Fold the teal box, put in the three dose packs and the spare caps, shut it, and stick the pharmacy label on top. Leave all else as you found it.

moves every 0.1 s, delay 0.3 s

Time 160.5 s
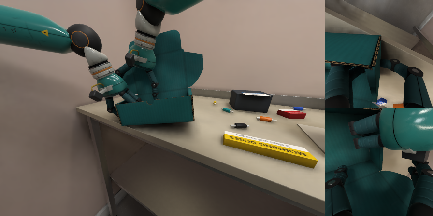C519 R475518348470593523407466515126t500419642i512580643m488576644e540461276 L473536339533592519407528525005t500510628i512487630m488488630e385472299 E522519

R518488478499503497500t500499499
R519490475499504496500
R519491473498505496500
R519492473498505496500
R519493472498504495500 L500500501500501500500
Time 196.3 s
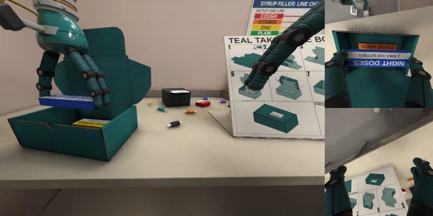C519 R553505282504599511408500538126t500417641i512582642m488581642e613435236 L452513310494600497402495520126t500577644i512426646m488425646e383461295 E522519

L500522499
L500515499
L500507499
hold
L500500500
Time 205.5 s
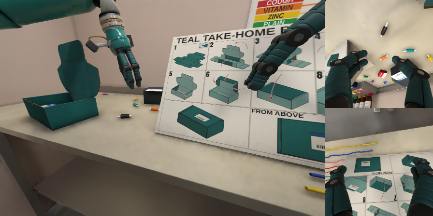C519 R552505282505599511408500538126t500417641i512582642m488581642e613435236 L477508345523597509451504587054t500538645i512467646m488467646e399475309 E522519

L529503522502504499500
L529502522502504499500
L529502522501503498500
L528503521501503498500
L529503521502503499500
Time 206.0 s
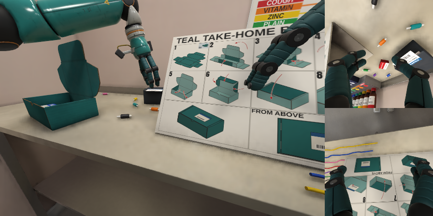C519 R552505282505599511408500538126t500417641i512582642m488581642e613435236 L492509359527596509461502592059t500539645i512462646m488463646e415478316 E522519

L529502522502503499500
L529502522502503499500
L529503522502503499500
L529502522502503498500
L528502520502503498500
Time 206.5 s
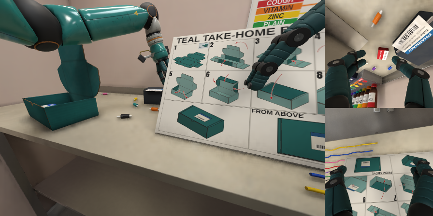C519 R552505282505599511408500538126t500417641i512582642m488581642e613435236 L508510370530595509467502594060t500539645i512462646m488462646e434477320 E522519

L517501512
hold
hold
L499500500500500500500
hold
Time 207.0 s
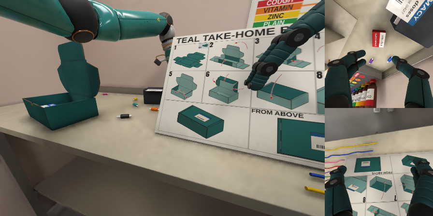C519 R553505282505599511408500538126t500417641i512582642m488581642e613435236 L522512380533594509472500596060t500539645i512462646m488462646e454472320 E522519

L501500500
hold
L500502500
L501513499499501503500
L502525498498501506500
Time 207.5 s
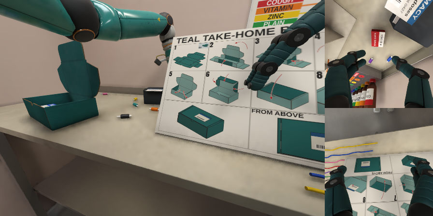C519 R552505282504599511408500538126t500417641i512582642m488581642e613435236 L522512381533594509472500596060t500539645i512462646m488462646e455472320 E522519

L503530498499501506500
L502530499499501504500
L500529500
L500527500500500501500
L499525500
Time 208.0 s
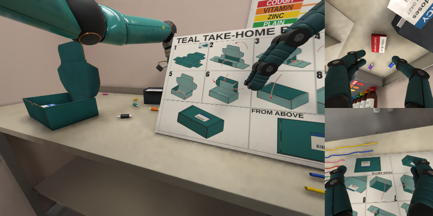C519 R553505282504599511408500538126t500417641i512582642m488581642e613435236 L523520380527596507473500596060t500539645i512462646m488462646e459475319 E522519

L501519500
L500510499
L500503500
hold
L500501500
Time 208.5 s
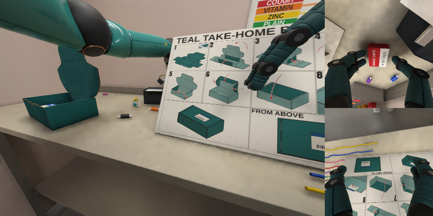C519 R552505282505599511408500538126t500417641i512582642m488581642e613435236 L523534380525597507474500596060t500539645i512462646m488462646e461480318 E522519

hold
Li500500501
Lt500496500i500504501m500504500
Lt500495500i500505500m500505500
Lt500495500i500505500m500505500
Lt500495500i500505500m500505500
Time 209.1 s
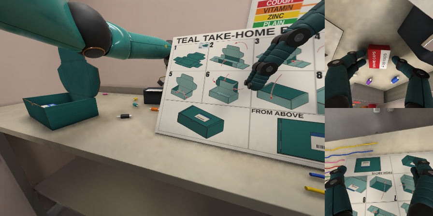C519 R553505282504599511408500538126t500417641i512582642m488581642e613435236 L523535380525597507474500596059t500539645i512462646m488462646e461481318 E522519

Lt500495500i500505500m500505500
Lt500495500i500505500m500505500
Lt500495500i500505500m500505500
Lt500495500i500505500m500505500
Lt500501500i500505500m500499500
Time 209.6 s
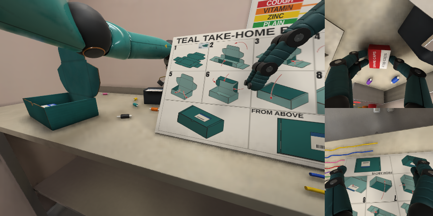C519 R553505282504599511408500538126t500417641i512582642m488581642e613435236 L523535380525597506474500596046t500531645i512467646m488470646e461481318 E522519

Lt500501500i500505500
Li500505500
Lt500493498i500502499m500505499
Lt500488497i500505499m500509498
Lt500484496i500509498m500511498
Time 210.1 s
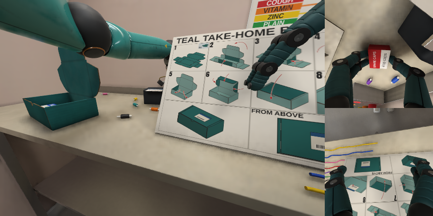C519 R553505282504599511408500538126t500417641i512582642m488581642e613435236 L523535380525597506474500596043t500530646i512471647m488470647e461481318 E522519

Lt500487496i500510498
Lm500511498
Lt500488497
Lm500512497
hold
L500497501
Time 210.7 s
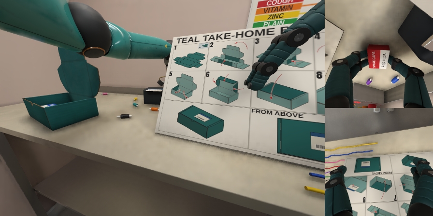C519 R553505282504599511408500538126t500417641i512582642m488581642e613435236 L523535380525597507474500596039t500527645i512471646m488471647e461481318 E522519

L500480501
L500459500t500490497i500508498m500510498
L498450498t500492498i500507499m500508499
L493454495
L482470488t500491498
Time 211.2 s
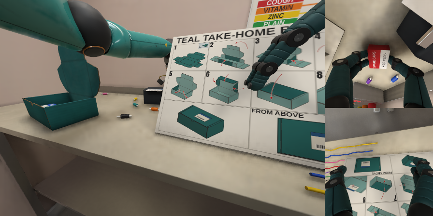C519 R553505282504599511408500538126t500417641i512582642m488581642e613435236 L523532380525597507474500596039t500527645i512471646m488472646e461479318 E522519

L470484480500499500500m500508498
L462494476t500490498m500509498
L459496473499499500500t500489497i500508498m500510497
L458497472t500487496i500509498m500511497
L458497472499499500500e449508491
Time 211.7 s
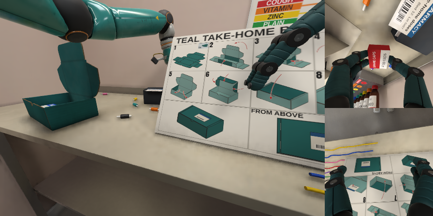C519 R553505282504599511408500538126t500417641i512582642m488581642e613435236 L517512376525597507473499596039t500528645i512471646m488471647e447473321 E522519

L459498472
L459498472499499500500
L460497470499497500500
L462498467499495500500
L466499463499493500500
